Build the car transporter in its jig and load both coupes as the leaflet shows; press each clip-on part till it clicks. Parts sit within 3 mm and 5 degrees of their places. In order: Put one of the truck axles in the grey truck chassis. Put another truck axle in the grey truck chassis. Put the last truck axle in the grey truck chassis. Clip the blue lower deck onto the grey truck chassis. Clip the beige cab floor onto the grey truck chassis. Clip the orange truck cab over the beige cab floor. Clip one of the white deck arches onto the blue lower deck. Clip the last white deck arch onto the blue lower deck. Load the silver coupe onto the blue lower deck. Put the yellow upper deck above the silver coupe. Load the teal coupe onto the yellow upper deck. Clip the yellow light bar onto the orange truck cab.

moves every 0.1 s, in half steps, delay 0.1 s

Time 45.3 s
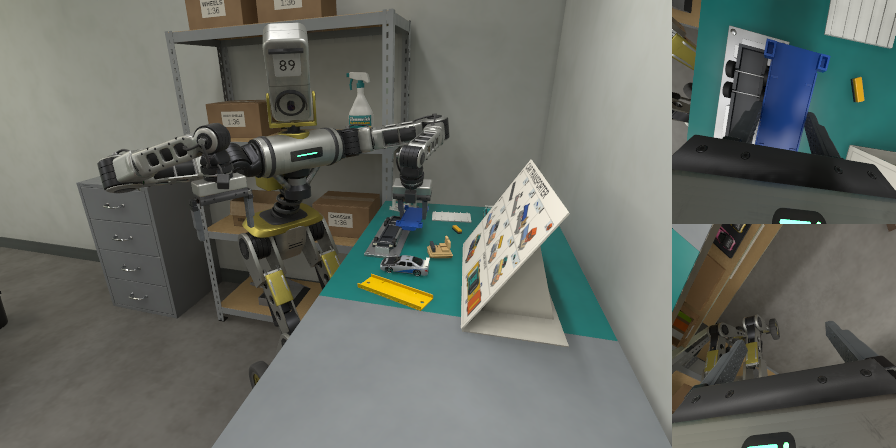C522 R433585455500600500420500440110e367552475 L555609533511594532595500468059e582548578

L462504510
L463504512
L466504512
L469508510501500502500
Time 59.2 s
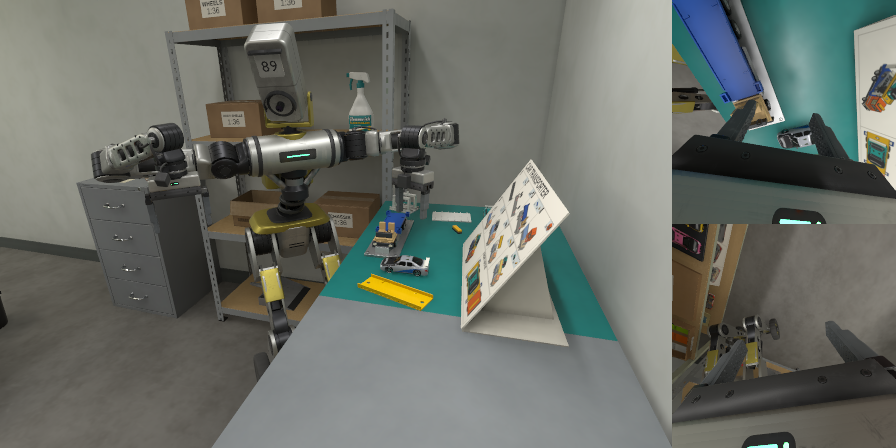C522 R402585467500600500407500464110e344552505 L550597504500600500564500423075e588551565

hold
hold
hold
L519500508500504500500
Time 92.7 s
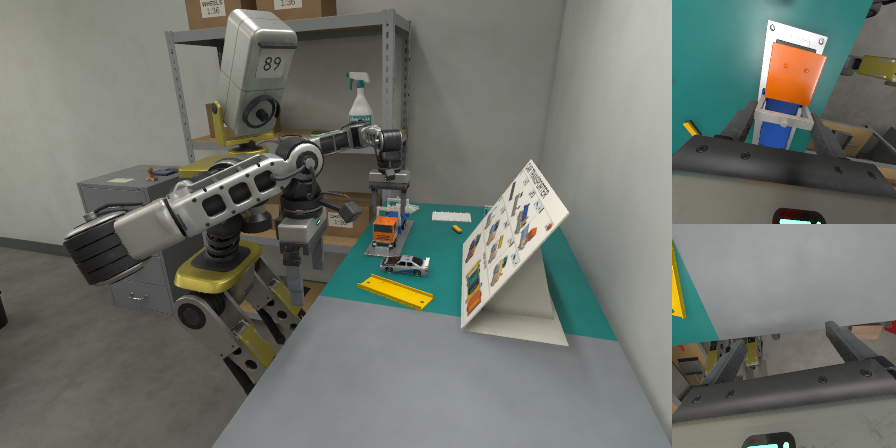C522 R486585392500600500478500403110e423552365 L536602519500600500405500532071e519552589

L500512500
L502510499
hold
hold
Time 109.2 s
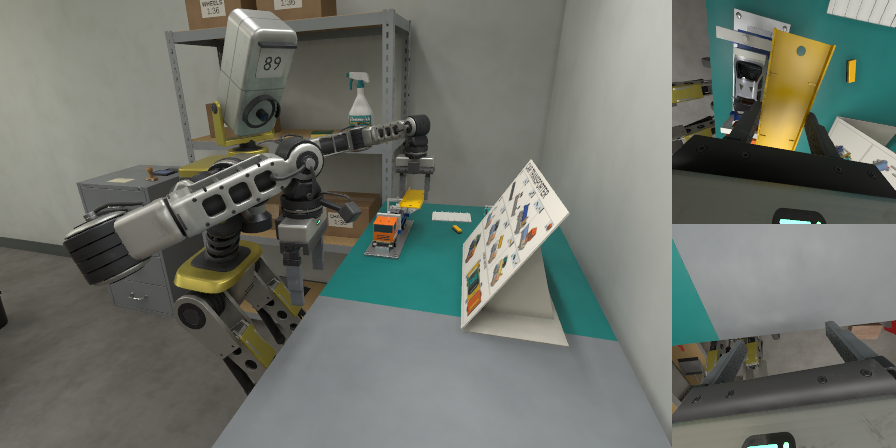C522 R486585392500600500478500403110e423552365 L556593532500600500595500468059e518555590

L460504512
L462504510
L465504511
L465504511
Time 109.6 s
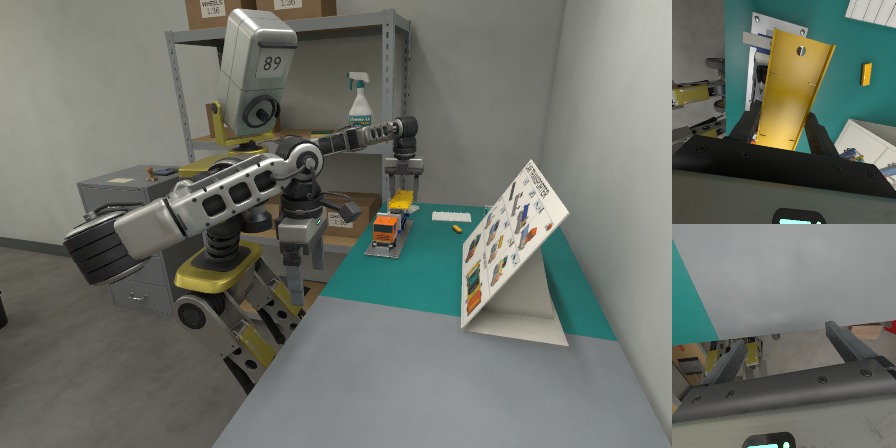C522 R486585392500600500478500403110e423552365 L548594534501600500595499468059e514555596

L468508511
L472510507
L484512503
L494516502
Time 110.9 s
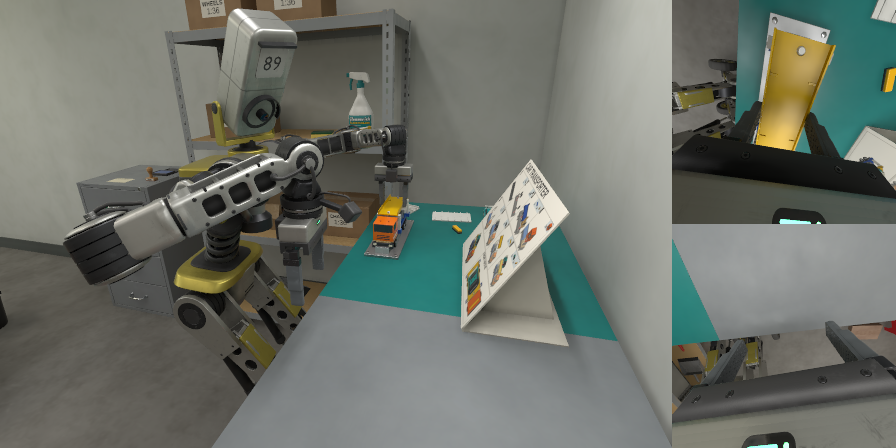C522 R486585392500600500478500403110e423552365 L542600536500600500595500468070e510558599

L500500500
hold
L500490500
L500476500e502484496
L500460500500498500500
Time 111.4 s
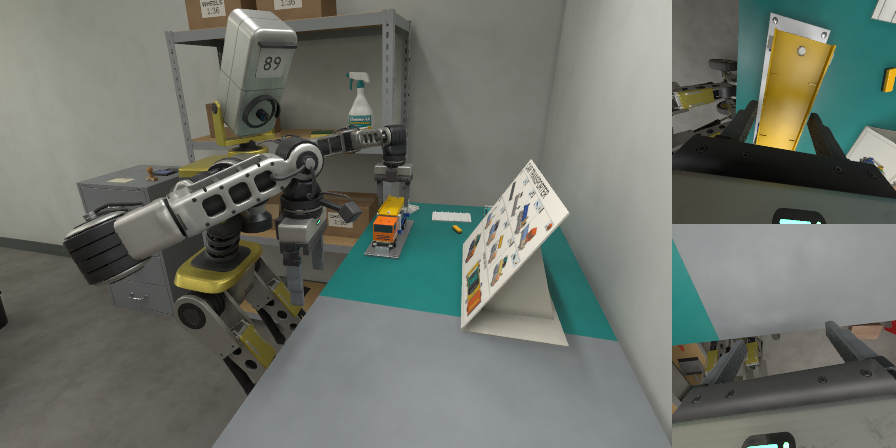C522 R486585392500600500478500403110e423552365 L542598536500600500595500468070e510556599

L500448500500494500500
L500452500500494500500
L500462500500494500500
L500476500
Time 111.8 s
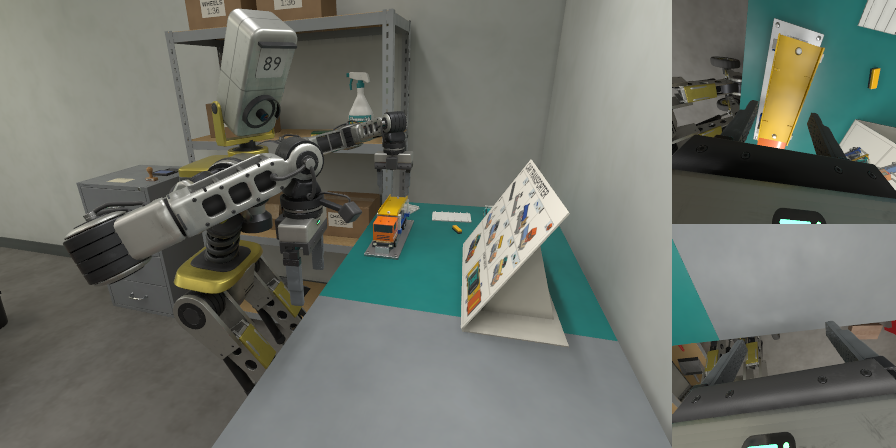C522 R486585392500600500478500403110e423552365 L542588536500600500596500471070e511553598

hold
hold
hold
B500500497
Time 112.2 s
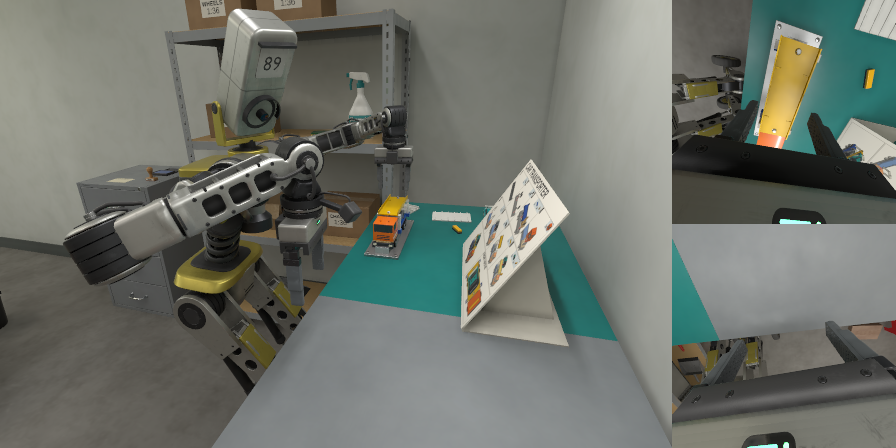C522 R486585392500600500478500403110e423552365 L542586536500600500596500472070e511552598

B500500489
B500500477
R499500498 L500500497 B500500465
B500500454
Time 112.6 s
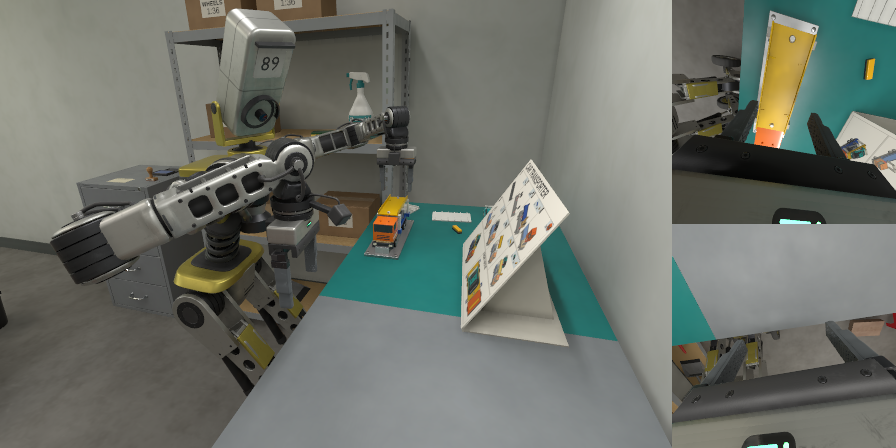C522 R479585389500600500471500404110e414552366 L544586528500600500594500466070e518552592

B500500445
B500500437
R497500500 B500500431
L499498498 B500500427
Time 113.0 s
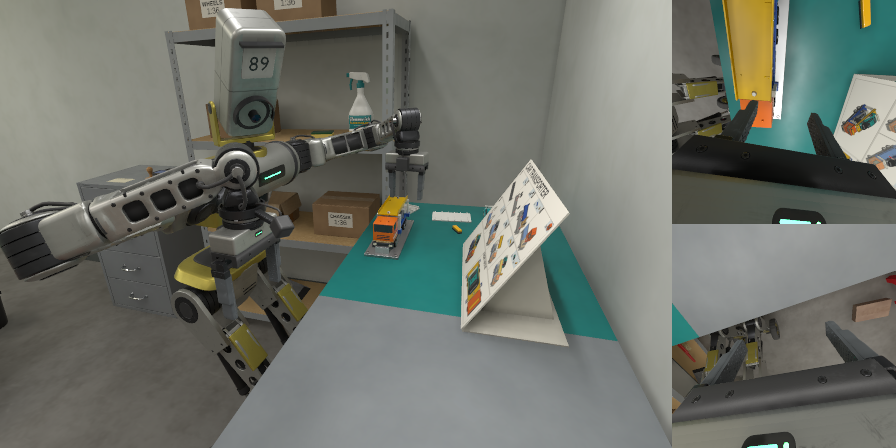C522 R458585382500600500454500411110e390552372 L548586506500600500586500449070e535552574

B500500425
B500500425
B500500427
B500500431
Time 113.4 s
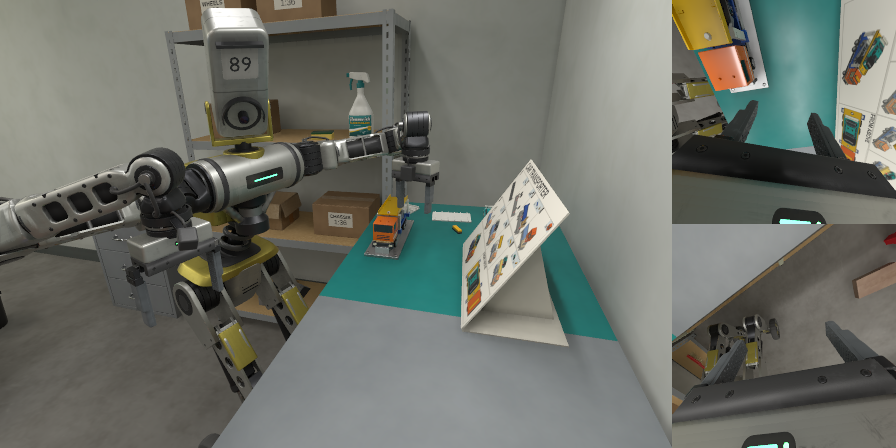C522 R431585379500600500435500424110e362553385 L548586479500600500572500430070e550552548

B500500437
B500500444
B500500453
R503500500 L501500502 B500500464
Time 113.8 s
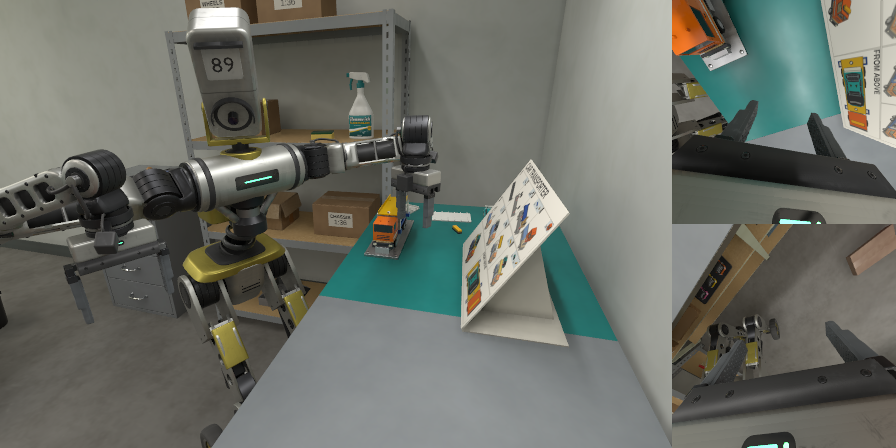C522 R410585381500600500422500437110e344553399 L543586459500600500558500419070e558552527

B500500476
B500500488
R502500499 L501502502
hold
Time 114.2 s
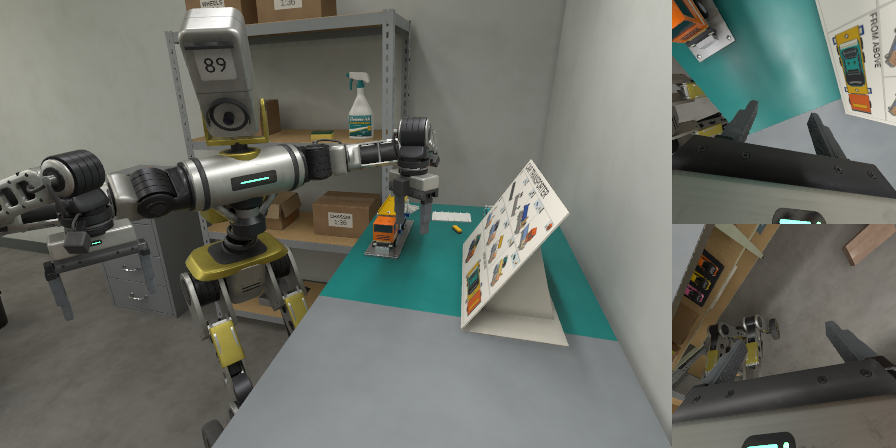C522 R405585382500600500419500441110e340552403 L541586454500600500555500416070e559552521

hold
hold
L504498502
L519492510502498499500
L539484520503494500500
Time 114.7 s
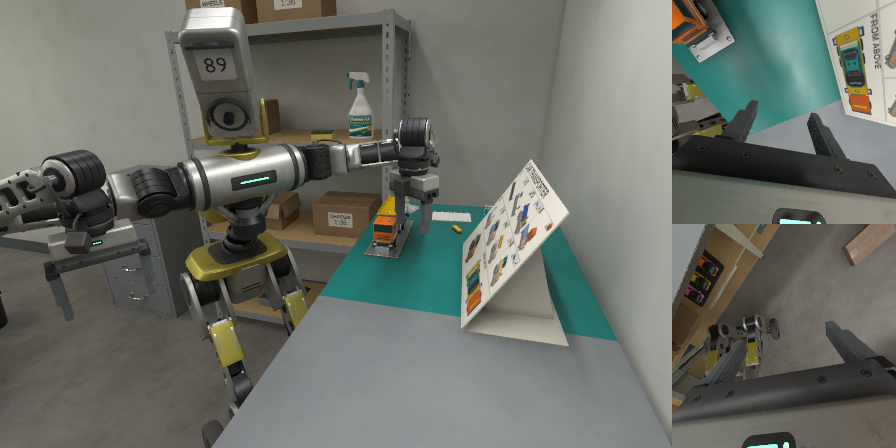C522 R406585382500600500419500441110e340552403 L542586455500600500555500416070e559552522

L562474532504490499500e497490531
L581468542506486498500e495482538
L593466553507484496500e492474540
L599466564509484495500e492482540
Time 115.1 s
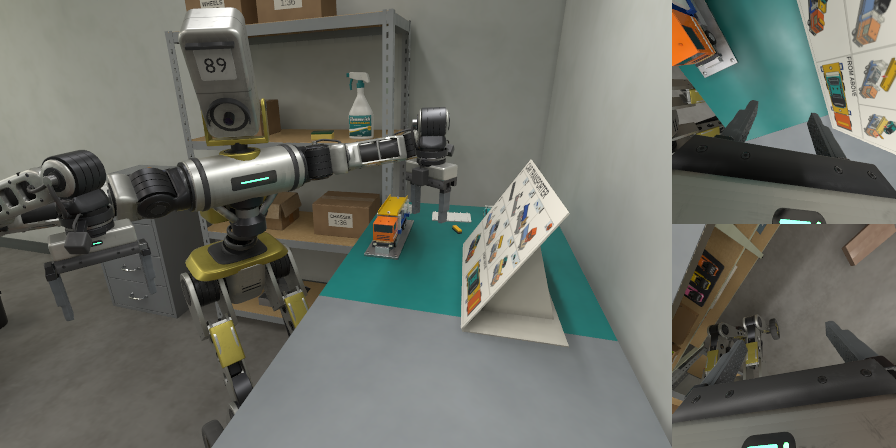C522 R406585382500600500419500441110e340552403 L557580463501600504562502422070e558549530

L598468575509484495500e489480543
L594472581509484495500e484470547
L591476586508482494500e483470542
L587480591508482494500e483476540
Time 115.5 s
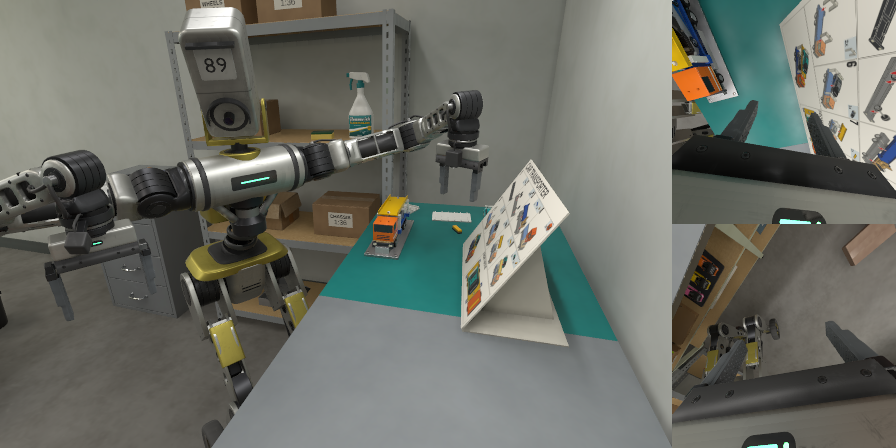C522 R406585382500600500419500441110e340552403 L579573480503599510571505430070e555543539

L582486598508482494500e483482537
L578490605509484492500e483488537
L573494608509484492500e487496531
L569498609509484492500e490502526
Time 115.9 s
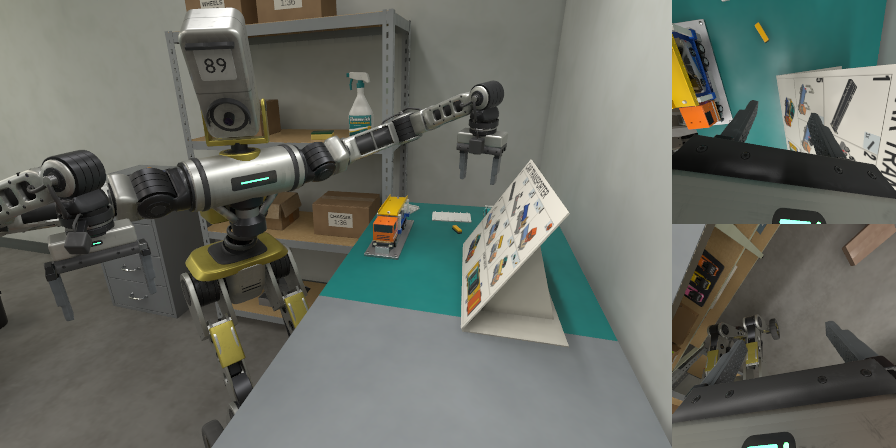C522 R406585382500600500419500441110e340552403 L598570505505598517581505442070e551541547

L566500609509482492500e494508521
L566498609509482492500e499512511
L567498611509484492500e503512503
L567502611509484492500e505508493
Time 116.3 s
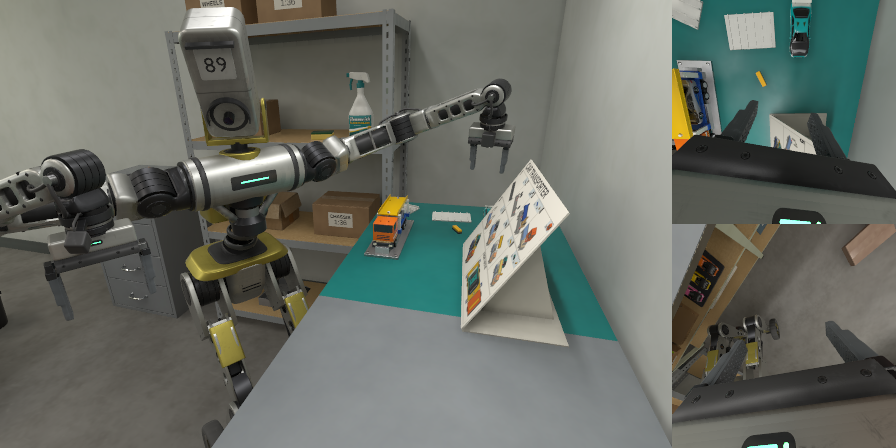C522 R406585382500600500419500441110e340552403 L611570527507597522588505452070e550543550

L567510611508484491500
L565520605510484490500
L556548591510484490500
L547580573510486490500
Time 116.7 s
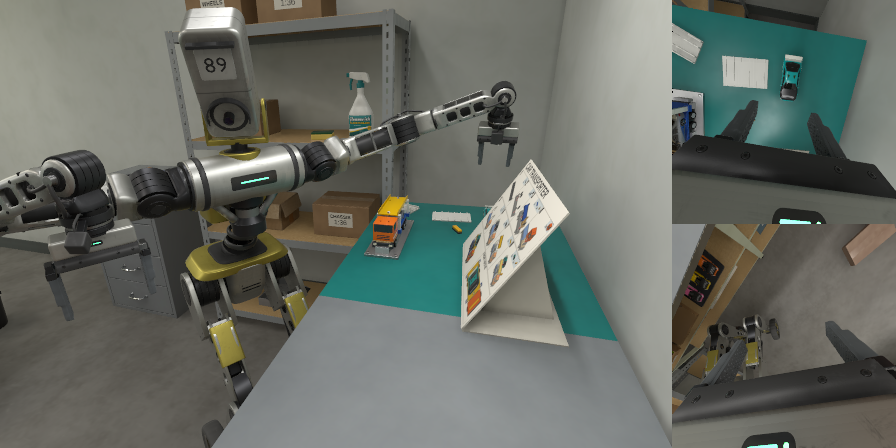C522 R406585382500600500419500441110e340552403 L624574550509595528593502464070e552543547

L532604546508490494500
L516614520
L506606508
L503590500
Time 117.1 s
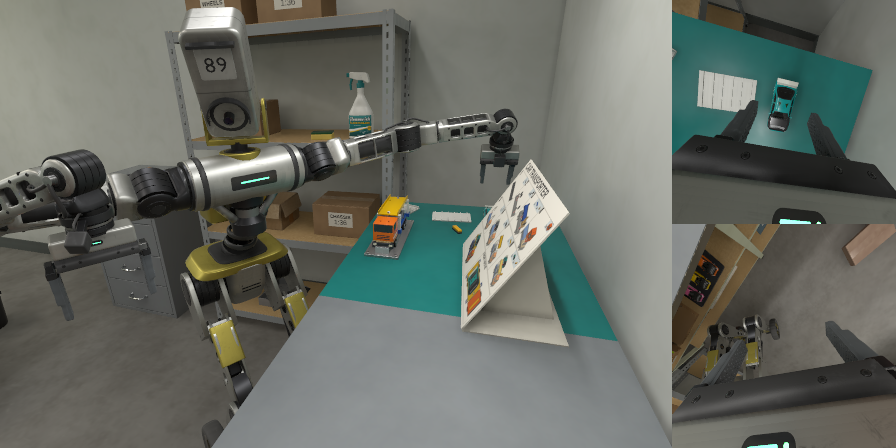C522 R406585382500600500419500441110e340552403 L630599559510594533595501470070e553551548

L500564497
L499542498499500498500
L500522500
hold
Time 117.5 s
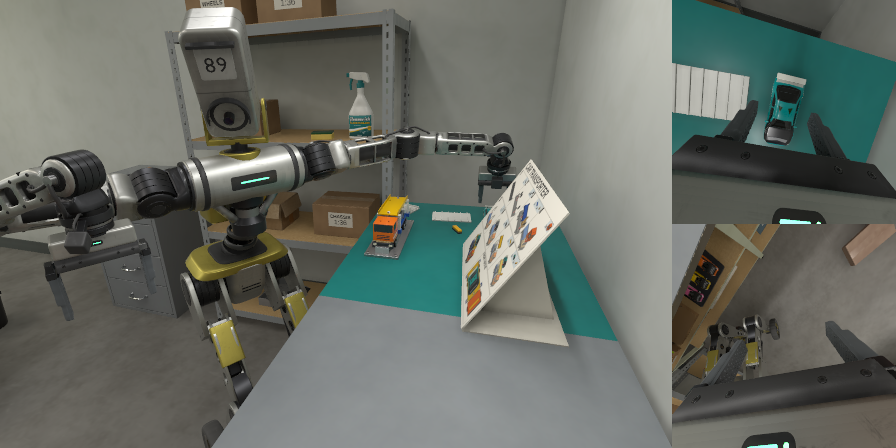C522 R406585382500600500419500441110e340552403 L630610559510594533595500470070e552554550

hold
hold
hold
L503524497
L505546493
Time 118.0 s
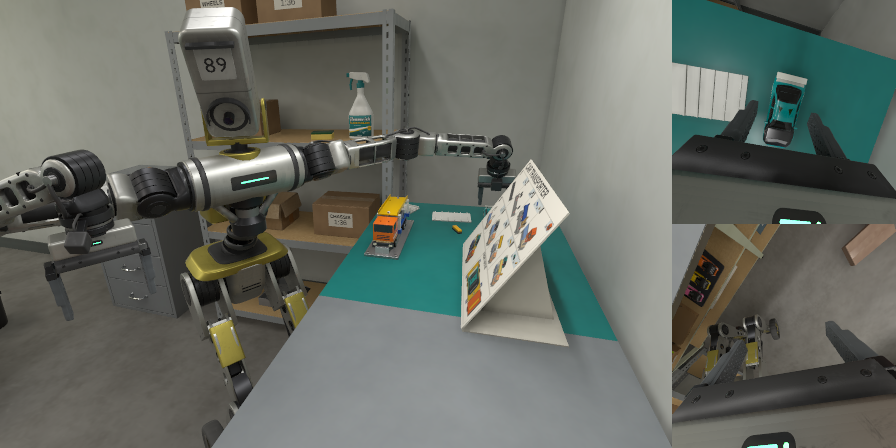C522 R406585382500600500419500441110e340552403 L630610559511594533595500470070e553555549

L503550497
L500540500
L500522500
hold
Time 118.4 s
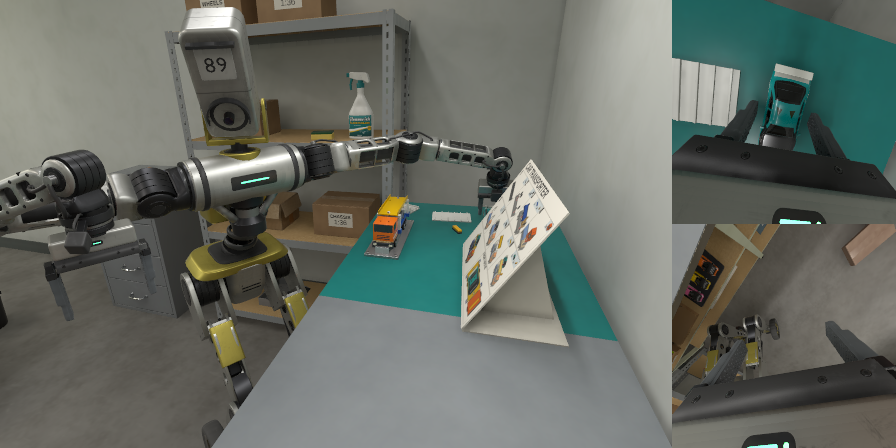C522 R406585382500600500419500441110e340552403 L630620558510594533595500470070e554556547

hold
hold
L500500500500500500460
L500500500500500500460
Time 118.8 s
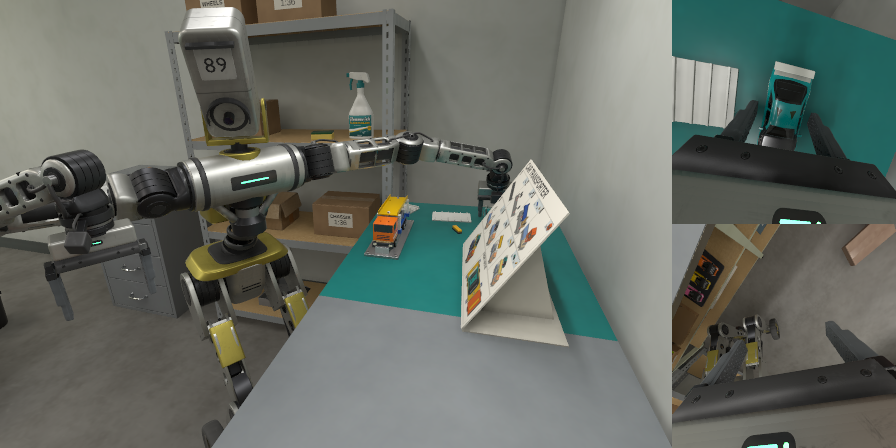C522 R406585382500600500419500441110e340552403 L630620558510594533595500470055e554556546

L500500500500500500460
L500500500500500500490
L500496500500500500490
L500478500500500500490
L500456500
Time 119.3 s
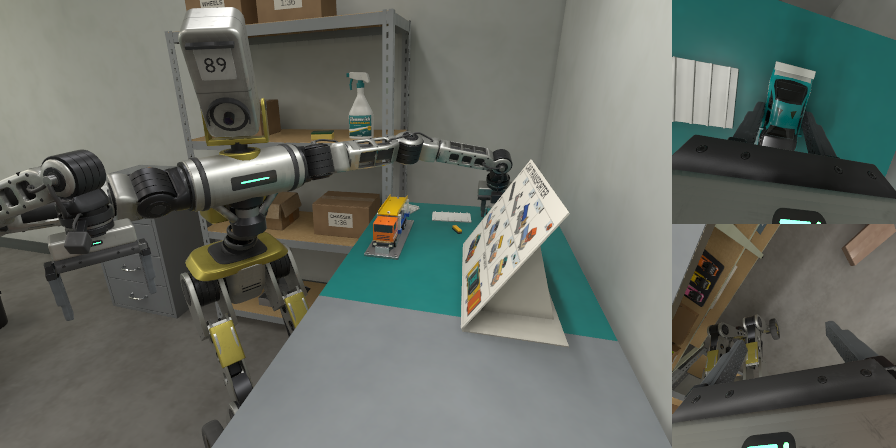C522 R406585382500600500419500441110e340552403 L630620558510594533595500470053e553556547

L500430500
L500408500
L500390500
L499380498
